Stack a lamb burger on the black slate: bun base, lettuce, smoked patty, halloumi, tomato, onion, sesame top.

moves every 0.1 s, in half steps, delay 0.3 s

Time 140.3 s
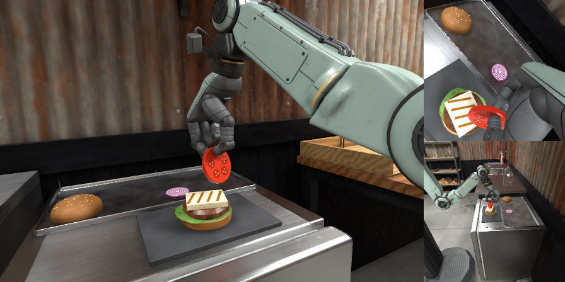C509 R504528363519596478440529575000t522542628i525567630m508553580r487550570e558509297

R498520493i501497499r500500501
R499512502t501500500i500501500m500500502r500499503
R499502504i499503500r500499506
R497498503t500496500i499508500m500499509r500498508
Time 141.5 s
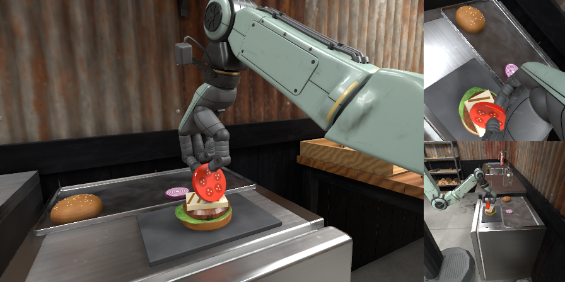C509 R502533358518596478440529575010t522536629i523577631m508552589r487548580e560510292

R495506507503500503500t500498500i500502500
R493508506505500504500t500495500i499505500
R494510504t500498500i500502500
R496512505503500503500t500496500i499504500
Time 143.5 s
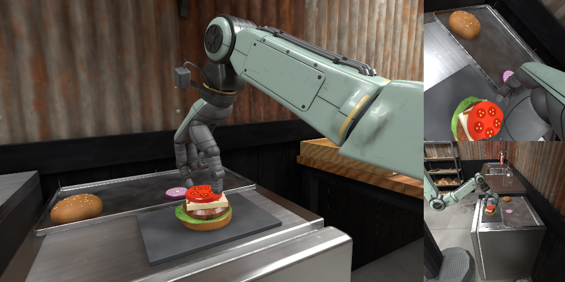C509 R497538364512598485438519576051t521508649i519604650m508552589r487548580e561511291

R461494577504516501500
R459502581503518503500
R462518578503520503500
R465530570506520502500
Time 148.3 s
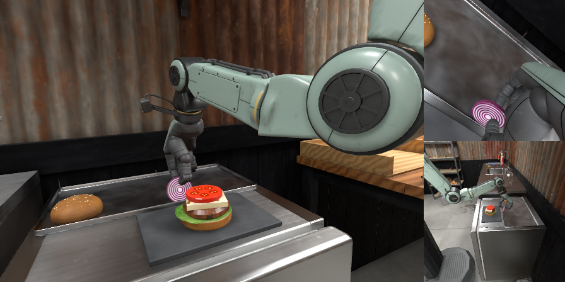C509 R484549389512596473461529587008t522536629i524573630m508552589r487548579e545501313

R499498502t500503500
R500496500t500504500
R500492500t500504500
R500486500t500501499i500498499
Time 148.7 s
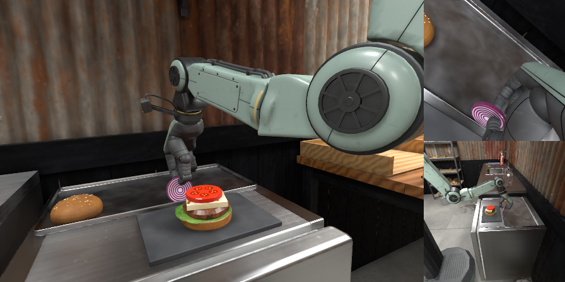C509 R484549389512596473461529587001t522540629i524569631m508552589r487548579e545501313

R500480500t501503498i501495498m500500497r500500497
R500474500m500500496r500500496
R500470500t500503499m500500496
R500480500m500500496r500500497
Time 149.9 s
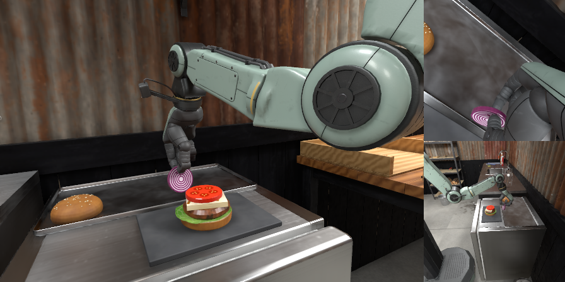C509 R484542389512596473461529587000t522542629i525567630m508553579r487549570e544500314

R524454460
R530442447499496497500
R538446433499494497500
R544460422498494499500
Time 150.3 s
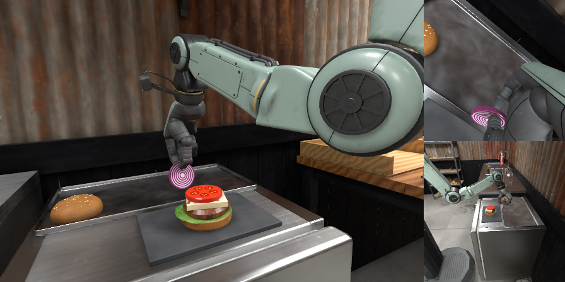C509 R487536384512596474460529587000t522542629i525567630m508553578r487551569e546502311

R545478421498494499500
R541494425
R534508438496498499500
R526518454
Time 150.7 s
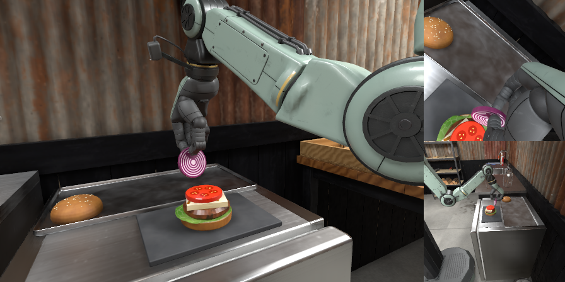C509 R496527368513596475457528586000t522542629i525567630m508553578r487551569e553507301

R516524474
R506524489
R501516498t501502499i500499499m500500502r500499502
R500508500i500501500m500499507r500498506
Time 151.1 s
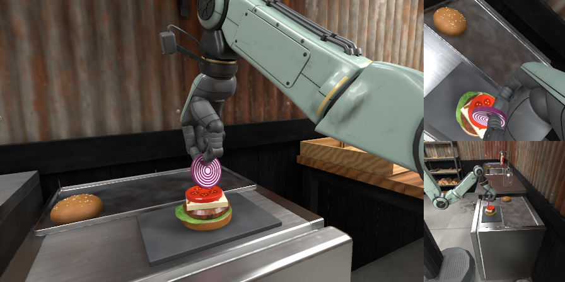C509 R502530357513596474456529585000t522542629i525567630m508553578r487551569e559510293

Rt500497500i499506500m500500507r500497508
R499498502t500493500i499510500m500501505r500498508
Rt500491500i499510500m499501504
Rt500494500i499506500
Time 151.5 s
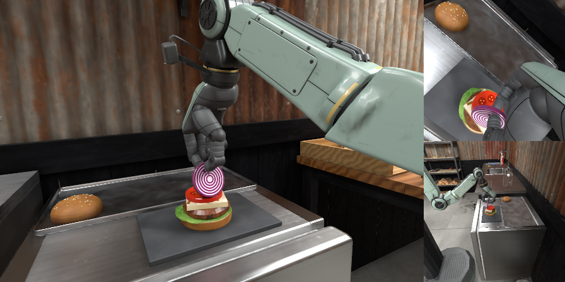C509 R502532357514595474456530585000t522542628i525569630m508553584r487549575e560510292

Rt500498500m500499503
Rt500498500i500502500
Rt500497500i500503500
Rm500500501
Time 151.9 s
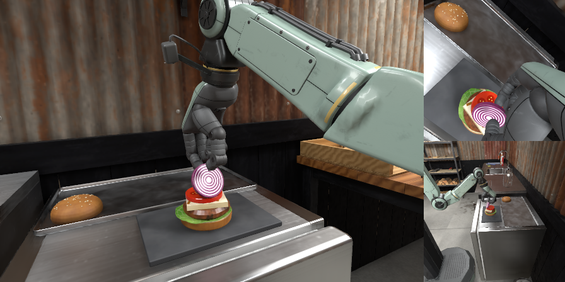C509 R502532357514595474456530585013t522534628i523579630m508553588r487548580e560510292

hold
Rt500498500i499501500
R499502502502500501500t500496500i499503500
Rt500498500i500501500
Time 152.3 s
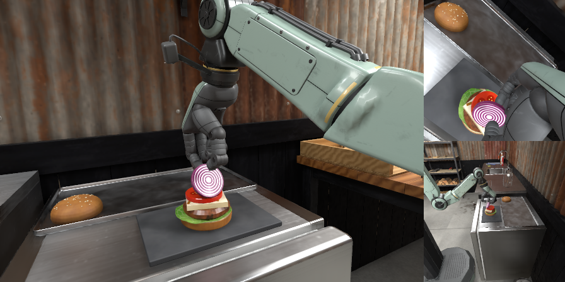C509 R502532357514595474456530585016t522532628i523582630m508553590r487548580e560510292

R497504501502500501500t500496501i499504500
R497504501504500501500t500498500i500502500
R497504501504500501500t500495500i500505500
R497504503504500501500t500499500i500501500
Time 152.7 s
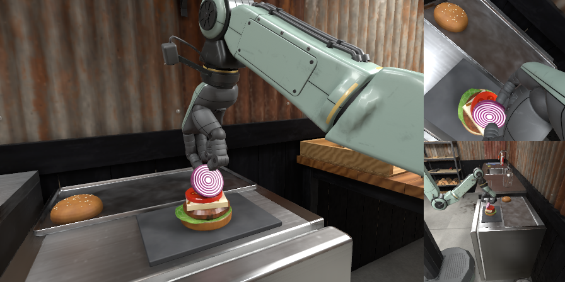C509 R501532358513596475456529585021t522528628i523584630m508553590r487548580e560510292

R496506505505500504500t499496501i499504500
R496506505505500504500t500498500i500501500
R498508506504500501500t499495504i499504504
R499512504504500501500t498498504i500501500
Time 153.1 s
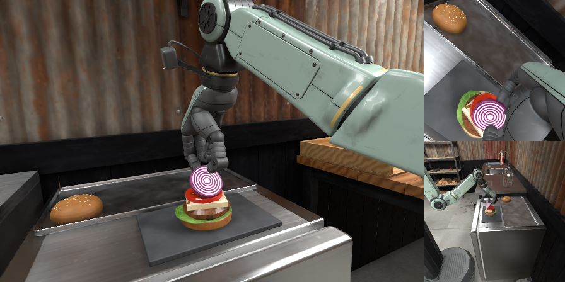C509 R501533359512597478456525586026t522525629i522588630m508553590r487548580e561511290

R496510505505500504500t499496505i499503505
R495508509505500504500t499498503i499502502
R494504511504500501500t498496506i498505508
R494504511504500501500t498495510i499506511
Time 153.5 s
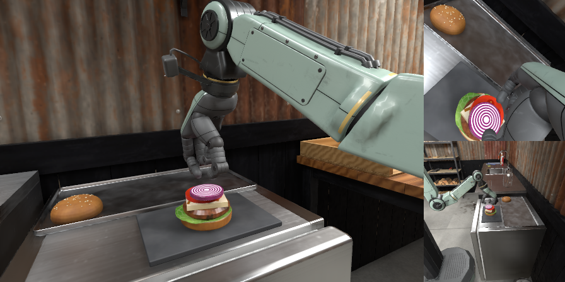C509 R500536360510598481455522587032t520520633i522591633m508553590r487548580e562511289

Rt500493512i499507513
Rt502493509i500503508
Rt501495504i500504503
Rt502499501
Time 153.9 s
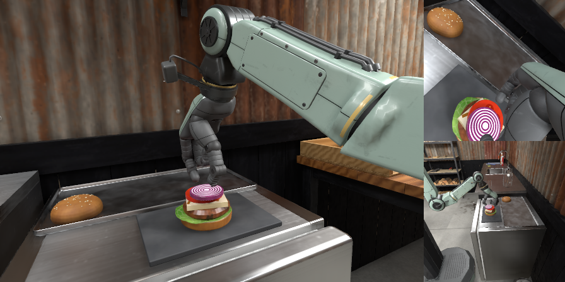C509 R499537362509598483455519587044t519514644i519600646m508553590r487548580e562511289

Rt502499500
R500500500502500501500t501499500
R507498488513502505500t498499500
R514498475526506512500
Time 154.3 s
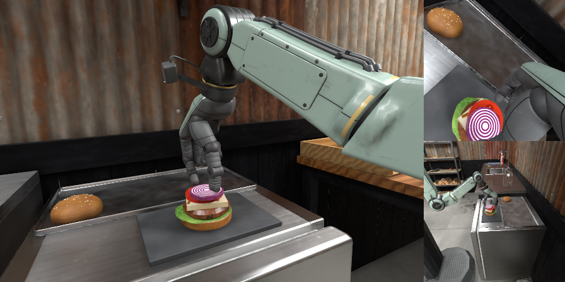C509 R499536362509598483455519587049t521510649i519604649m508553590r487548580e562511289

R512504474530506516500
R507510486529502515500
R499510502517500511500
R492506516507500505500
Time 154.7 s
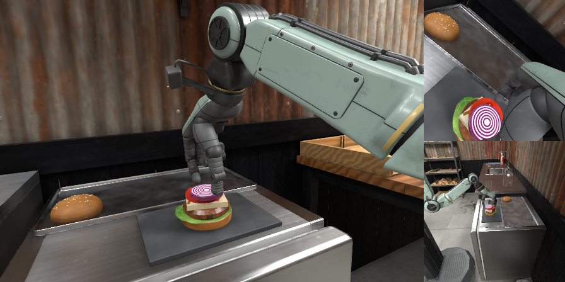C509 R500537359501600499457501590050t520509649i519604649m508553590r487548580e572512278

R490502520
R492500516
R497494507498500499500
R501488498496500499500
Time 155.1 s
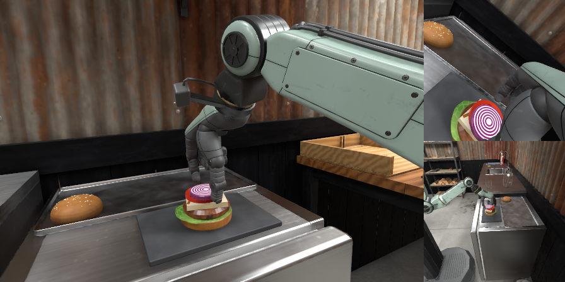C509 R499538362497600507457492590050t519509649i519604649m508553590r487548580e575512274

R501490496
hold
hold
R486484503i500499500
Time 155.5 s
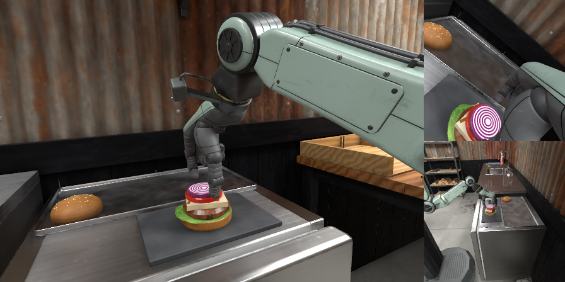C509 R499536362497600506457494590050t519509649i519604649m508553590r487548580e573512276

R467472507500498500500t500497500i500502500
R438478513499490497500t500493500i500506500
R412492518499480497500t500490500i500509500
R398496522498470499500t500489500i500511500
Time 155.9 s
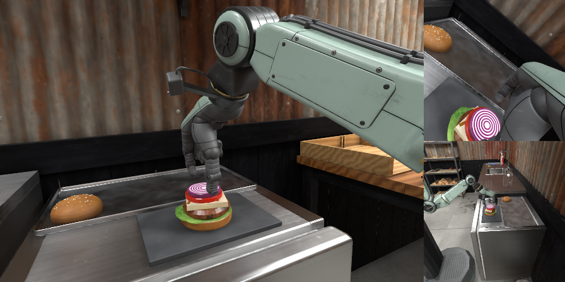C509 R495533363497600506457494590051t519508649i519604649m508553590r487548580e570512279

R395498523498466499500t500489500i500511500
R398502522498464499500t500490499i500510499
R401506521498462499500t500493499i500507499
R402512521498462499500
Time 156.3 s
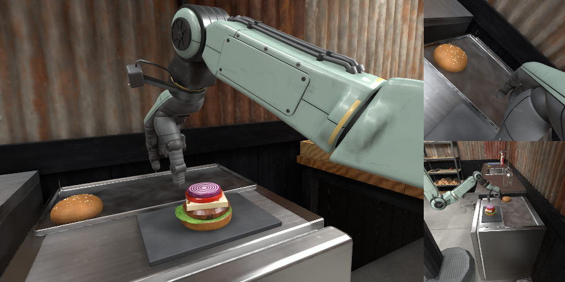C509 R474532367499600504439496579071t519495649i519618650m508553590r487548580e556510291

R404520522497464501500
R408524519497464501500
R409526520499466502500
R414524519499470502500
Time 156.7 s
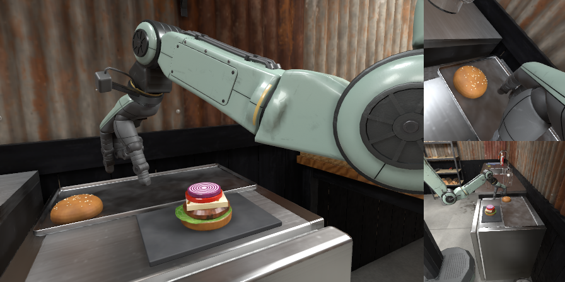C509 R452535372500600501419499559082t519488648i519625648m508553590r487548580e542503303

R422524516500476500500
R436518512500482500500
R453514510499488502500
R474508507
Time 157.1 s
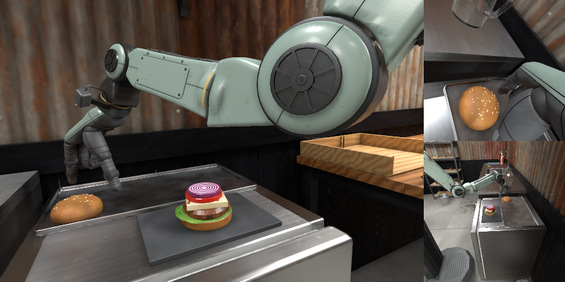C509 R433540376501600500408501539082t519488648i519625648m508553590r487548580e528493314

R493502502501498503500
R502500501
hold
hold
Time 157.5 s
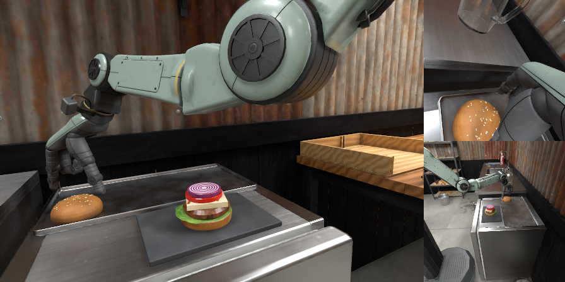C509 R426542377501600500406501533082t519488648i519625648m508553590r487548580e523489317

hold
R497520501
R495536502
R497542501
R497540501
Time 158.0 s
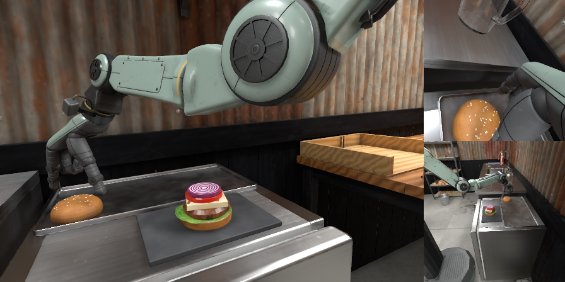C509 R426542377500600500406500533082t519488648i519625648m508553590r487548580e523489317

R500532500
R500520500
R502510501
hold
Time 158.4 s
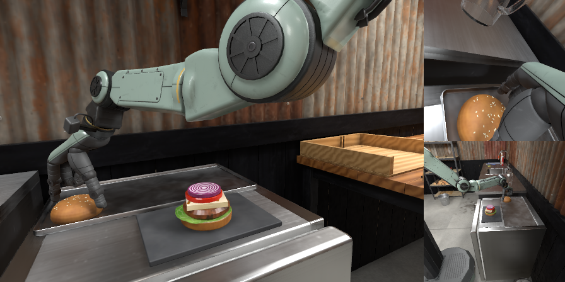C509 R426552378501600500406501533082t519488648i519625648m508553590r487548580e522488318

hold
Rt500506501i500498501
Rt500509501i500495501
Ri500492502
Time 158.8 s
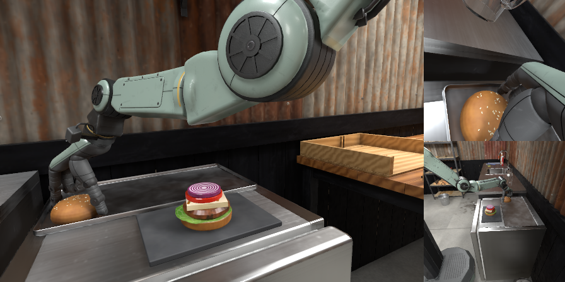C509 R426554378500600500406500533080t519489648i519624649m508553590r487548580e522488318

Rt500505500i500493501
Rt500504500i500494500
Rt500504500
Ri500496500
Rt500504501m500500499r500500499
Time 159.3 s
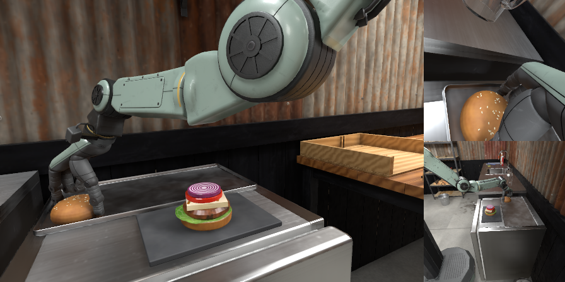C509 R426554378500600500406500533067t519498649i519615650m508553590r487548580e522488318

Rt500507501i500494501m500500496r500500497
Rr500500496
Rm500500496r500500496
R498496499m500500496r500500496
R498492499m500500496r500500497
R500486500m500500496r500501497
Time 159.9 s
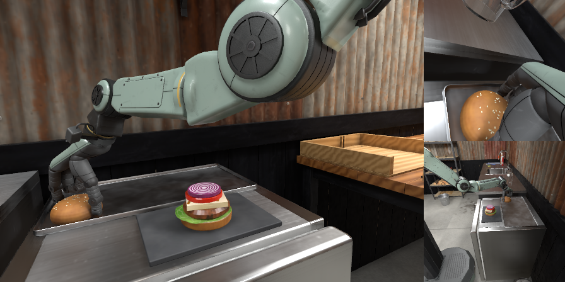C509 R426554378500600500406500533058t519504649i519610651m508553586r487548576e522488318

R503480499m500500497
R502470501r500501498
R500464500r500501499
R500464500t500503500
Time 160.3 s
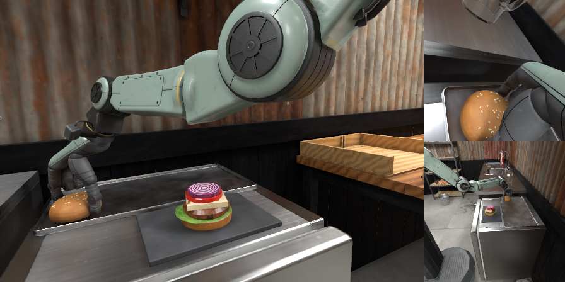C509 R426551378500600500406500533057t519505649i519609651m508553581r487549572e522488318

R500470500
R500482500i500498500
Ri500497500
hold
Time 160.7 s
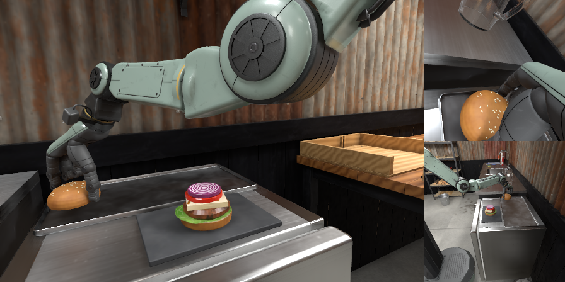C509 R426544378500600500406500533056t519506649i519609651m508553580r487550571e523488317

Ri500499500
R503498499t500500499m500500501r500500501
R517494496t500499500i500501500m500500503r500500503
R534490494m500500504r500499503
R553486490m500500504r500499503
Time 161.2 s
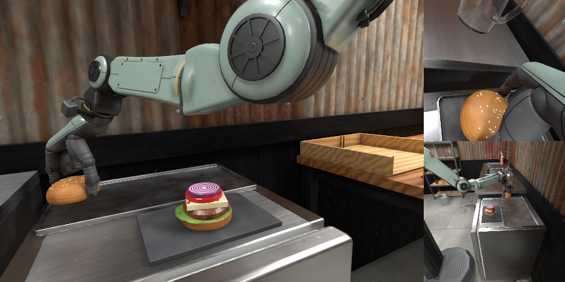C509 R426543377500600500406500533055t520506649i519608650m508553580r487550571e523488317

R565480486t500501500r500499503
R579478483t500504500i500497500
R589476480t500505500i500495500m500500499r500500499
R593476479i500496500m500500498r500501497
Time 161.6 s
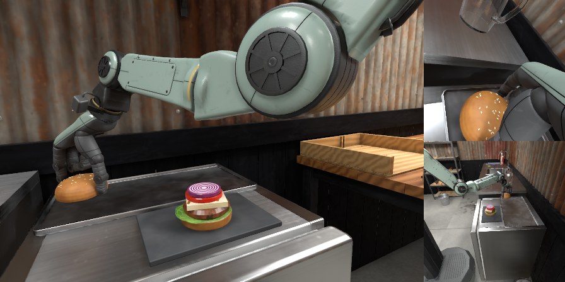C509 R435540376500600501406500533058t519504649i519610650m508553584r487549575e531495313

R595474480t500502500i500499500
R595474480
R593476479m500500501r500500501
R595482480t500500499r500499502
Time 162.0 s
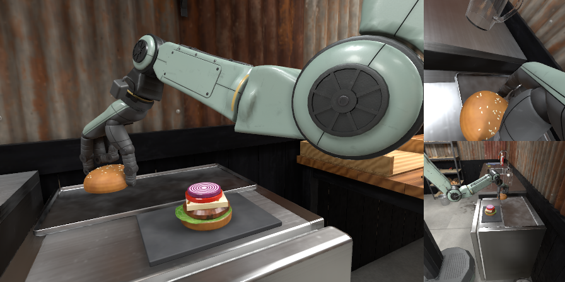C509 R454534371499600501406499533054t519507649i519607650m508553583r487549574e544503306

R595488480m500500502r500499503
R591494480m500500502
R585498483m500500502r500500502
R575504483t500502501m500500502
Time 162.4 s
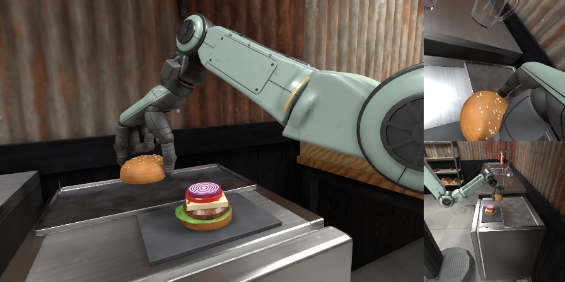C509 R475530367499600501406499533055t520506649i519608650m508553584r487549575e556508298

R562508487
R547516490r500500501
R532524495m500500501
R516526497
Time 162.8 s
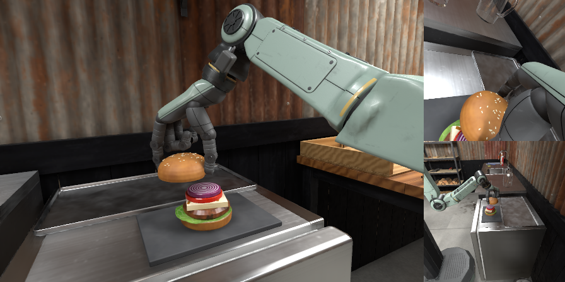C509 R493530362499600501406499533055t519506649i519608650m508553587r487549577e565511291

R504522500t500501500
Rt500497500i500503500r500500501
R500504500t500490500i500509500m500500501
Rt500486500i500511500m500500502r500500502
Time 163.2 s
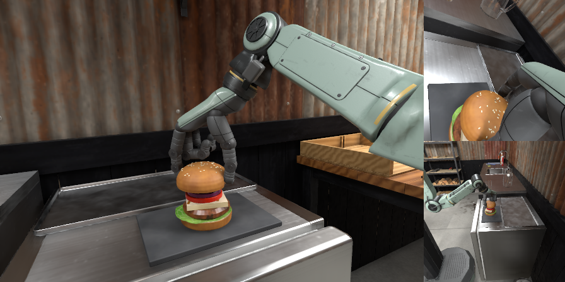C509 R499534361500600500406500533055t520506649i519608650m508553588r487549578e567512287

Rt500488499i500510499
Rt500494499
Ri500501500
hold
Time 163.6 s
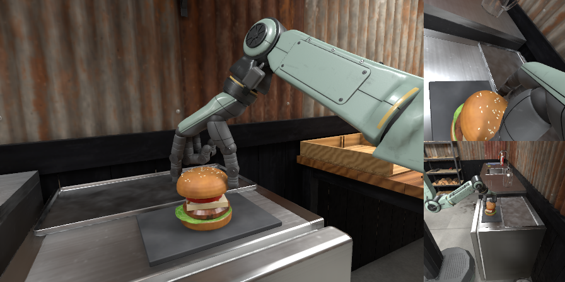C509 R499535361500600500406500533073t519494649i519619650m508553589r487549579e567512287

hold
R500480500i500501500
R500458500t500496499i500504499
R501438496i501503499
R503428493
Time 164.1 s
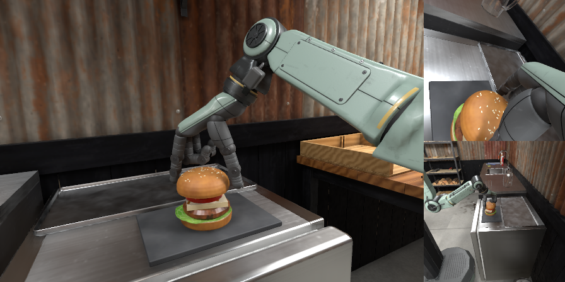C509 R499535361500600500406500533077t519491648i519621650m508553590r487549580e567512287

R509430476
R517438461
R519450454
R519460456
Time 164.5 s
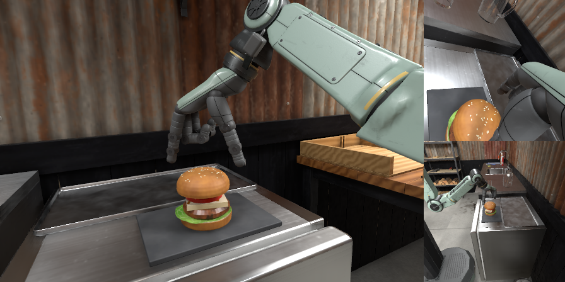C509 R500521360500600501406500533083t519487647i520625648m508553590r487549580e565511291

R516468463
R510478472
R506490485
hold
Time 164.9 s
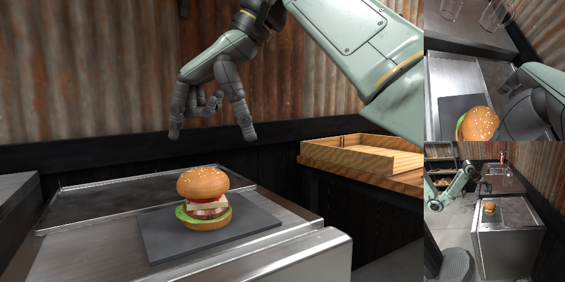C509 R504510350500600501406500533083t519486647i520625648m508553590r487549580e566511290

R500500500
hold
hold
hold
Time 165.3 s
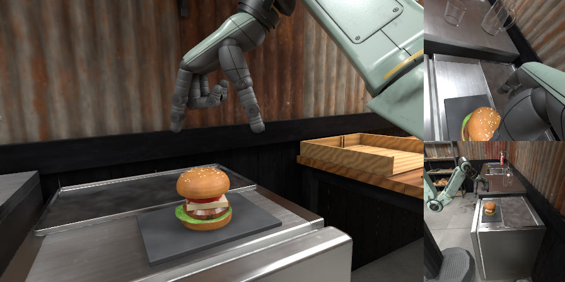C509 R505508347500600500406500533083t519486647i520625648m508553590r487549580e566511289

hold
hold
hold
hold
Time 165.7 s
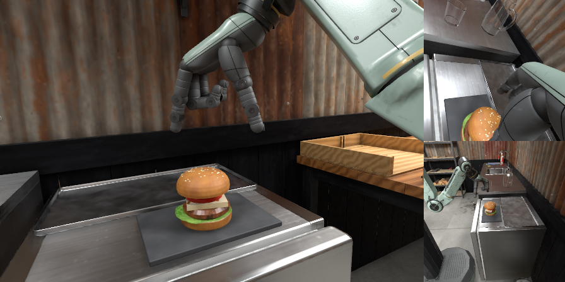C509 R505508347500600500406500533083t519486647i520625648m508553590r487549580e566511289

hold
hold
hold
hold
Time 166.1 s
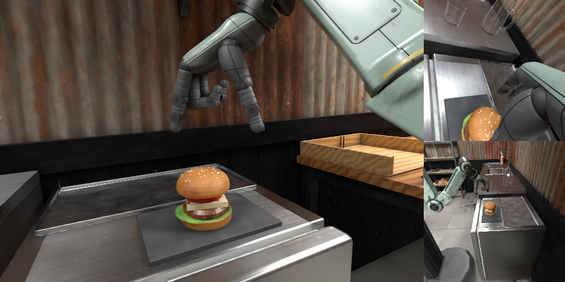C509 R505508347500600500406500533083t519486647i520625648m508553590r487549580e566511289

done
